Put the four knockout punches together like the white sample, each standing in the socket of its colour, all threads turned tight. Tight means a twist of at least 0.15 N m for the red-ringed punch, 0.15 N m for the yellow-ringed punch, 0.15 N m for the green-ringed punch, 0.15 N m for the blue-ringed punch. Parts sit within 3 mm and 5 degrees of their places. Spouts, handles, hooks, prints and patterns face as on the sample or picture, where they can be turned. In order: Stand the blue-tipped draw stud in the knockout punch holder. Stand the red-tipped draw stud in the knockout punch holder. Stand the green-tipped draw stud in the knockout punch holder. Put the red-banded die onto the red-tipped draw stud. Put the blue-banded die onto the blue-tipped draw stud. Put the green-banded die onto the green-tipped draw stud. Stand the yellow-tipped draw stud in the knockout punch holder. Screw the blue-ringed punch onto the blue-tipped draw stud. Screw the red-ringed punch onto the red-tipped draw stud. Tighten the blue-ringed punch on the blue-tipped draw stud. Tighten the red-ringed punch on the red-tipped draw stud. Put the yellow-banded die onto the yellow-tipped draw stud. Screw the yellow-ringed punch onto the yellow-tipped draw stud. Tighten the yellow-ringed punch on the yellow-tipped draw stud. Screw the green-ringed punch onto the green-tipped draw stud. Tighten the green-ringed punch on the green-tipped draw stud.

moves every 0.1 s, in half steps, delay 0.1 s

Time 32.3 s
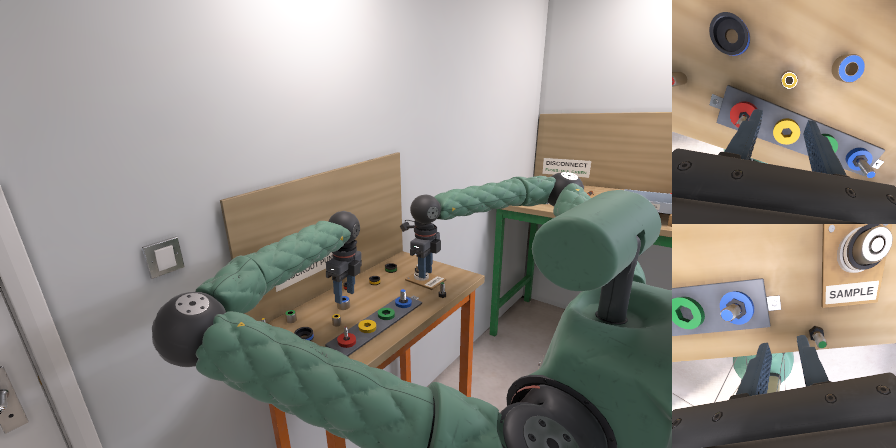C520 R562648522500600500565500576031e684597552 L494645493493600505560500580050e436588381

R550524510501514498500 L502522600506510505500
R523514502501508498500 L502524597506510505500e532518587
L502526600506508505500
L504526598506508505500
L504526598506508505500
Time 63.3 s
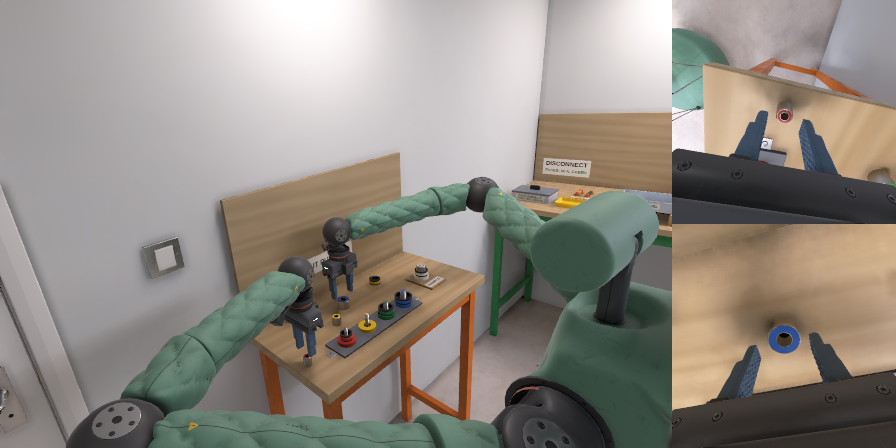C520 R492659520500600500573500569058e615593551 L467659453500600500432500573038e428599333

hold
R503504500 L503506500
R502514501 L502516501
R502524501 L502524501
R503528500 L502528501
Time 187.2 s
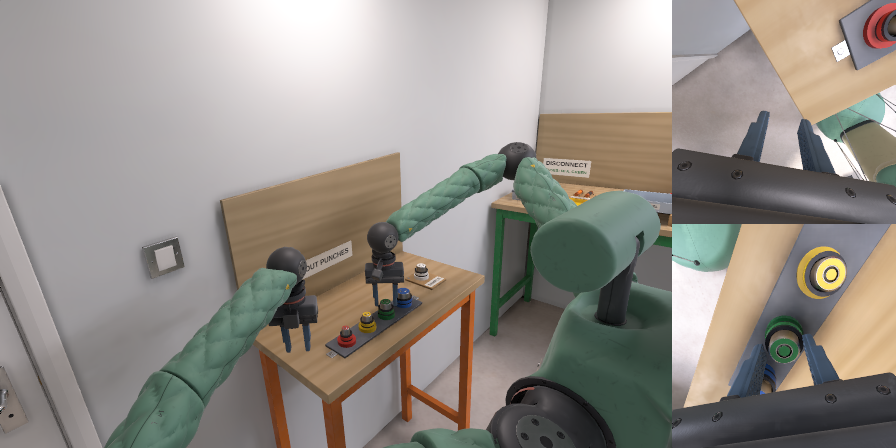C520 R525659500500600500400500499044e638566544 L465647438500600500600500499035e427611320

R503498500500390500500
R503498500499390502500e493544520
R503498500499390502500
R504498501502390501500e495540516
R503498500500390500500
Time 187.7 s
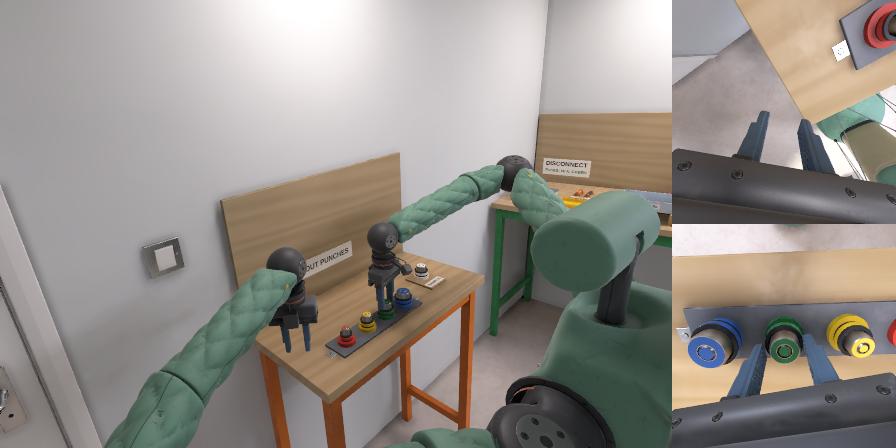C520 R525659500500600500450500413044e638577549 L465647438500600500600500499035e427611320

R501498498500390500500e491538516
R503498500499392502500
R503498500500390500500e493534512
R503500500500390500500
R503496500500390500500e492532511
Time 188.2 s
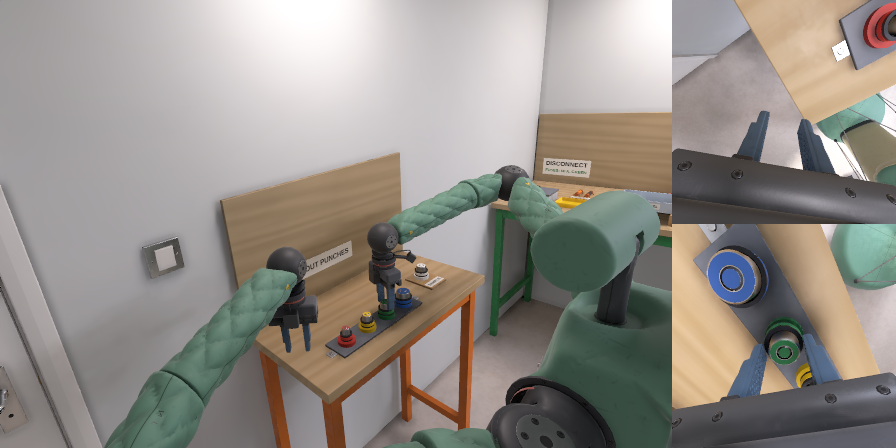C520 R525659500500600500550500413044e638586553 L465647438500600500600500499035e427611320

R503498500500388500500
R503498500500388500500e493530510
R503500500500390500500
R503496500500392500500e491530508
R503498500500390500500
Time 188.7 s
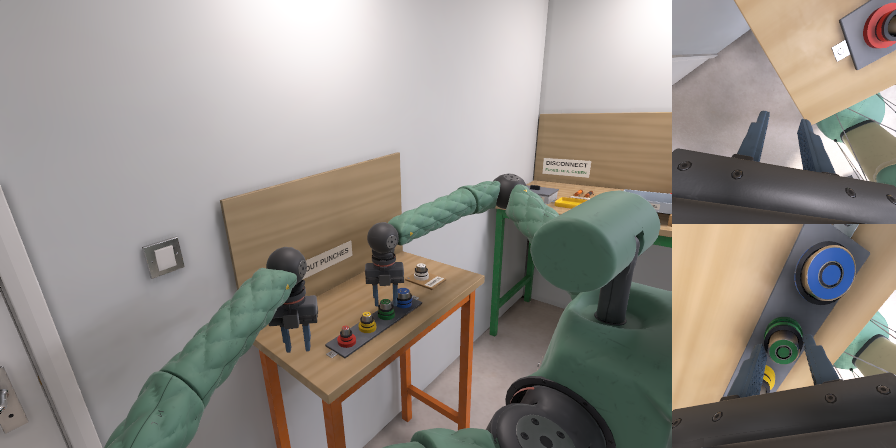C520 R525659500500600500600500499044e638594555 L465647438500600500600500499035e427611320

R503498500500388500500e490532507
R503500500500390500500
R503498500500392500500e489526504
R503498500500392500500
R503496500500396500500e494524505
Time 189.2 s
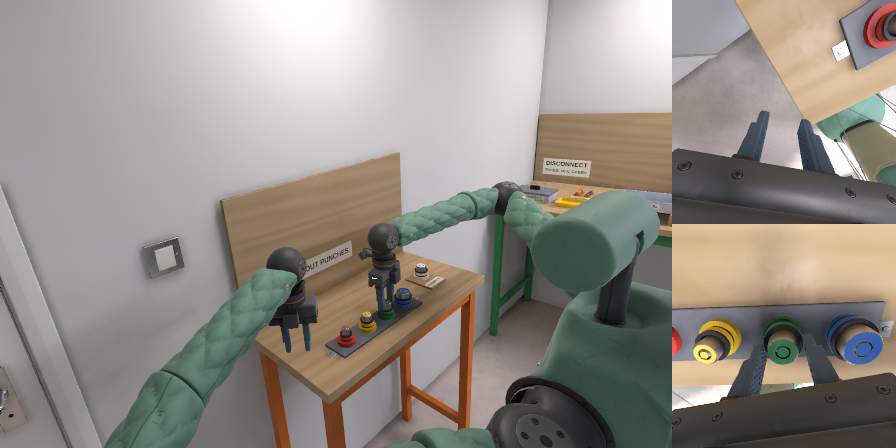C520 R525659500500600500550500587044e637601557 L465647438500600500600500499035e427611320

R503498500500408500500
R503498500500444500500
hold
hold
hold
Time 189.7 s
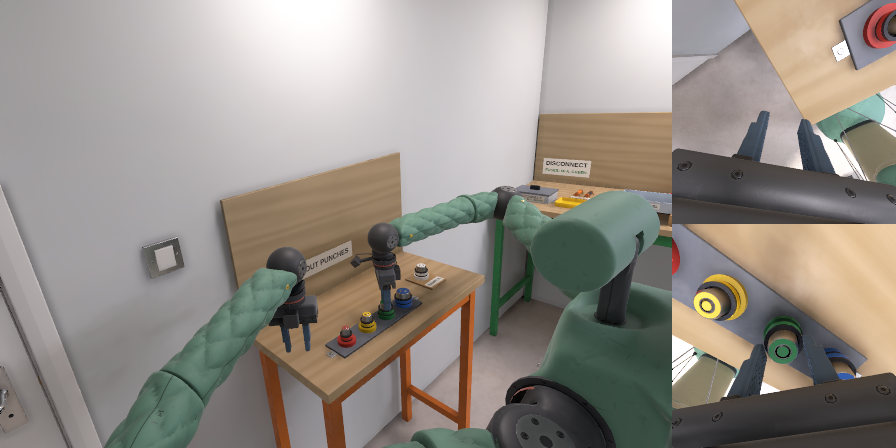C520 R525659500500600500498500600044e637605558 L465647438500600500600500499035e427611320

R503496500500500500460
R503498500500500500460
R503498500500500500460
R502498501500500500466
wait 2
R503498500500518500500
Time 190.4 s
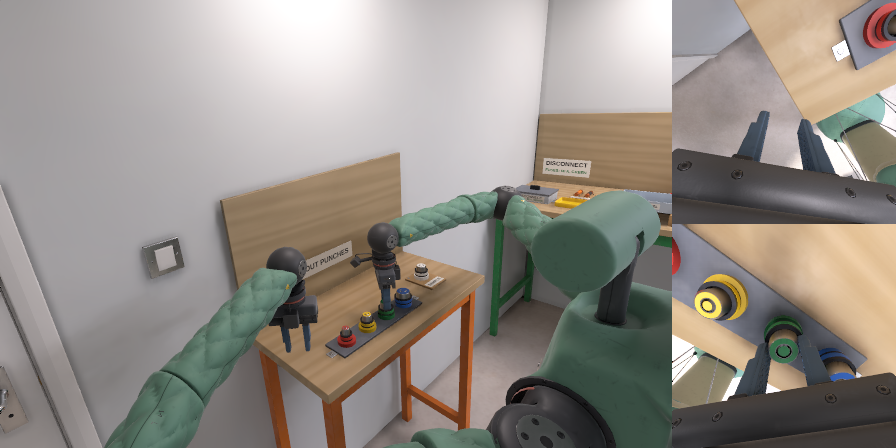C520 R525659500500600500498500600034e637605558 L465647438500600500600500499035e427611320

R503498500500548500500e494494498
R503498500500576500500
R502498501500596500500e494484495
R502498501502608501500
R502498501502608501500e496480495
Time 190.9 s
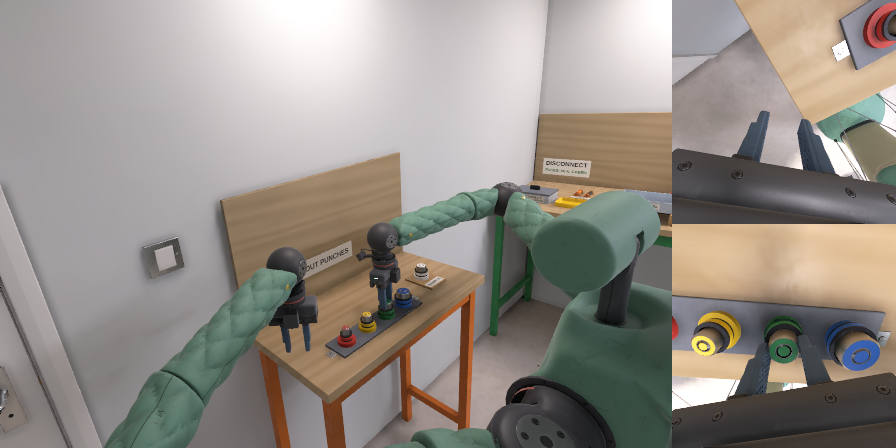C520 R525659500501600500558500582034e637601557 L465647438500600500600500499035e427611320

R503498502502608501500
R503498502500610500500e496480495
R503498502500610500500
R503498502503610500500e493478492
R503498502503612500500
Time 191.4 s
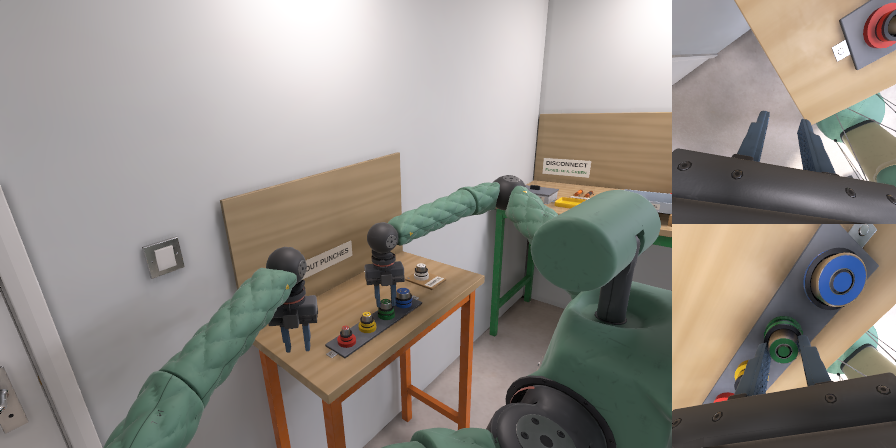C520 R525659500500600499600500491033e638595556 L465647438500600500600500499035e427611320

R504498501500608500500e493480492
R504498501500610500500
R504498501503610500500e492474491
R504498501503610500500
R504498501501610498500e491472488
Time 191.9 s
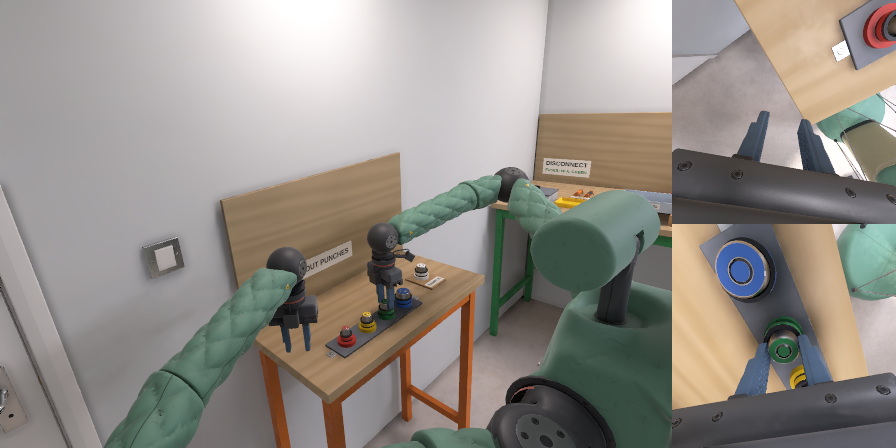C520 R525660500500600500543500410033e638588553 L465647438500600500600500499035e427611320

R503498502500612500500
R504498501500608500500e492470487
R504498501503608500500
R504498501501612498500
R504498501501610498500e486468485
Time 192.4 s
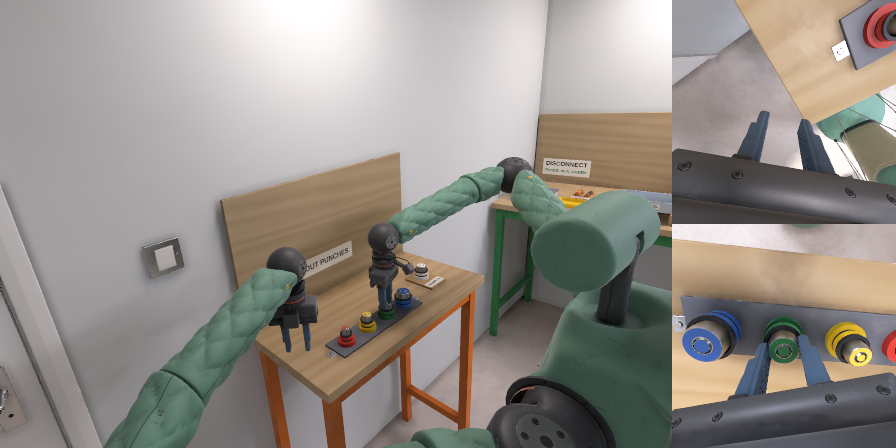C520 R525660500499600499443499418033e639579550 L465647438500600500600500499035e427611320

R504498501501610498500
R504498501501610498500e484464481
R504498501501608498500
R504498501501602498500
R504496501500592500500e486470482
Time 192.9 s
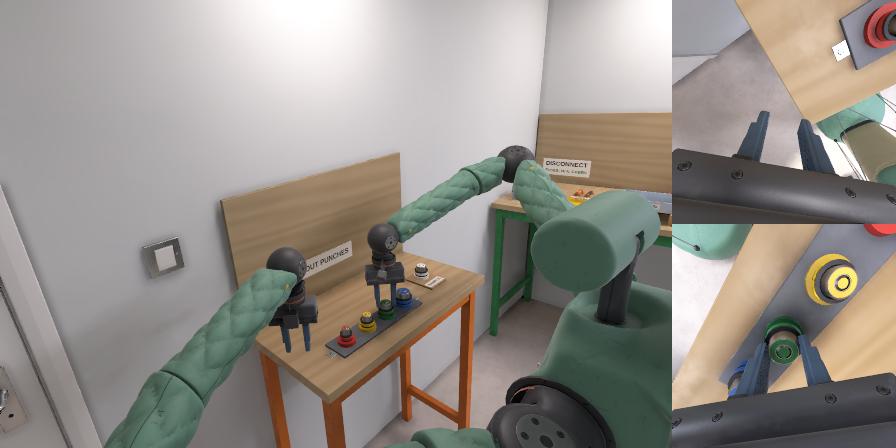C520 R524660500500600500400500505034e638569545 L465647438500600500600500499035e427611320

R504496501500574500500
R503496500500558500500
R503496500500538500500
hold
R503496500500504500500
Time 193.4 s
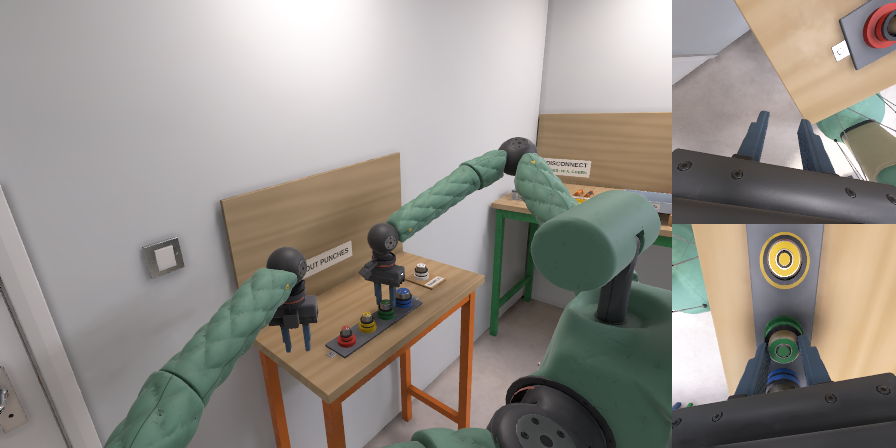C520 R525660501500600500417500556034e637562541 L465647438500600500600500499035e427611320

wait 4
R501496498
hold
hold
R502496497499490502500
R502496497499480502500
R503496500500484500500
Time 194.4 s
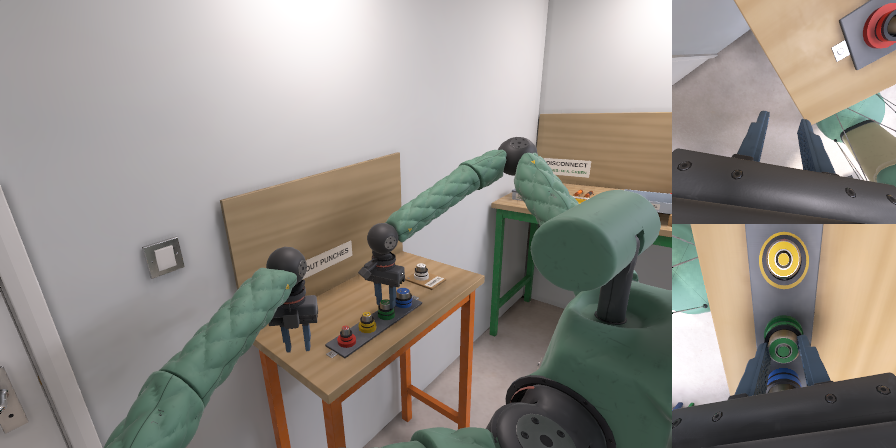C520 R525660500500600500416500554033e637562541 L465647438500600500600500499035e427611320

R503496500500492500513
hold
hold
hold
R503494500
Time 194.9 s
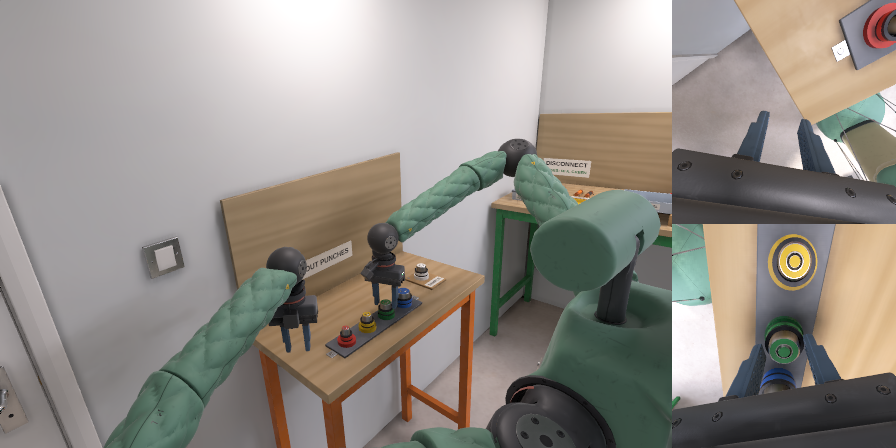C520 R525660500500600500412500547046e637563542 L465647438500600500600500499035e427611320

R503478500
R502454501
R503426500e510478487
R503410500e513472482
R503420500e508480486
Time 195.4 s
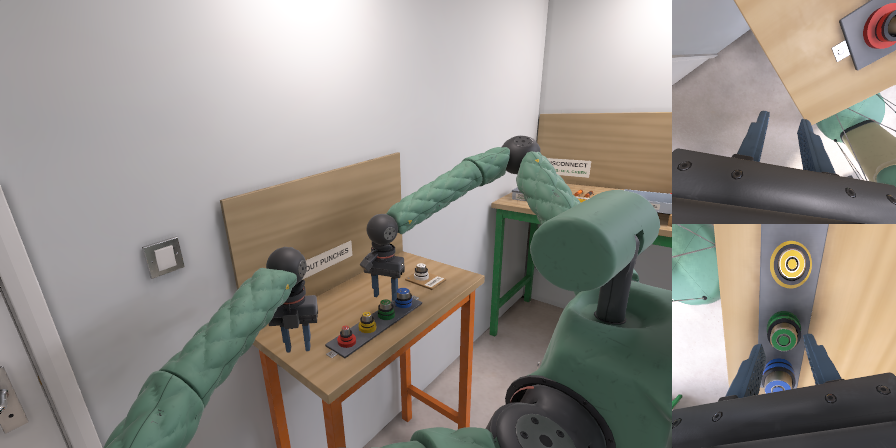C520 R524650500500600500412500547046e640560540 L465647438500600500600500499035e427611320

R503442500e503488492
R502468501
hold
hold
hold
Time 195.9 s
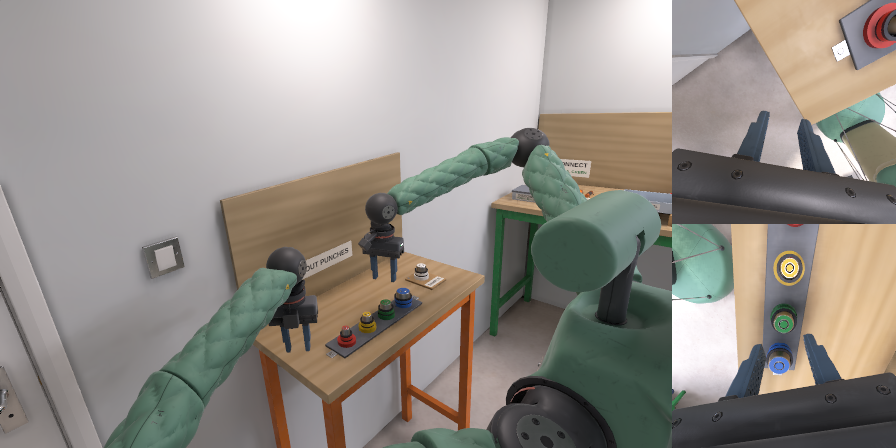C520 R524638500500600500412500547046e643556537 L465647438500600500600500499035e427611320

hold
hold
hold
R504500501
hold
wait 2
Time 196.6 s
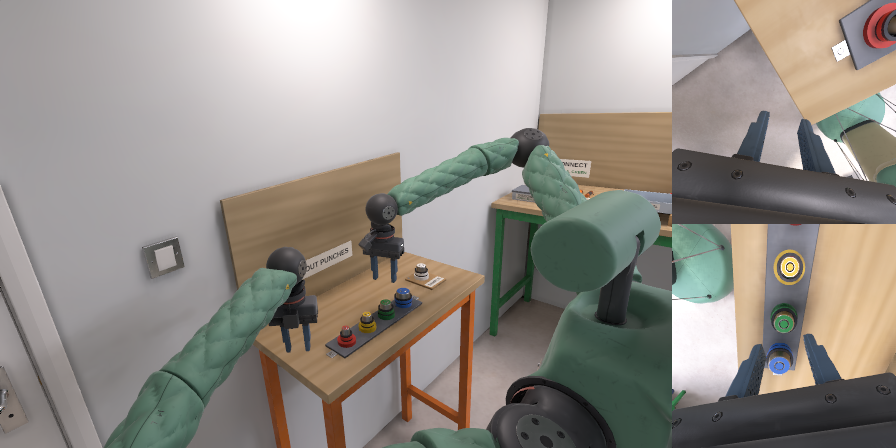C520 R525638500500600500412500547046e643556538 L465647438500600500600500499035e427611320

hold
hold
hold
hold
hold
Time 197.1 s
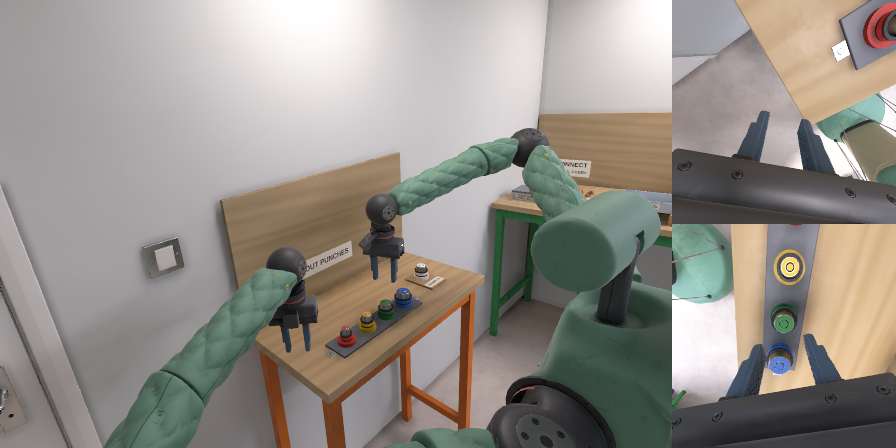C520 R525638500500600500412500547046e643556537 L465647438500600500600500499035e427611320

hold
hold
hold
hold
hold
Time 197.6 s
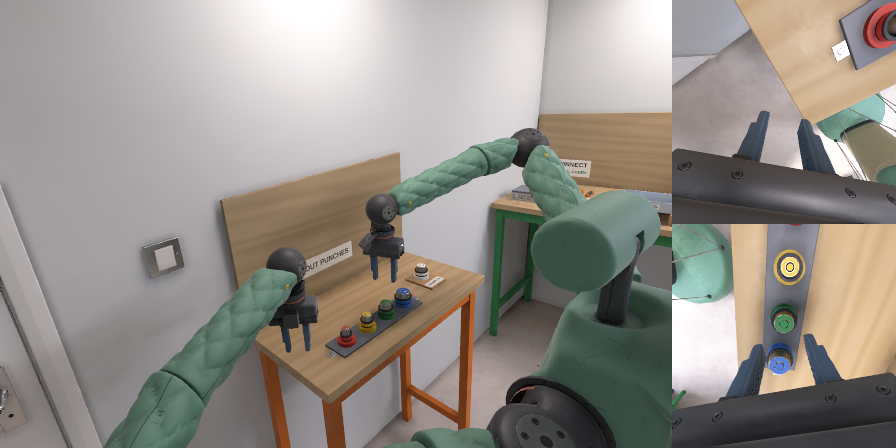C520 R525638500500600500412500547046e643556537 L465647438500600500600500499035e427611320

done
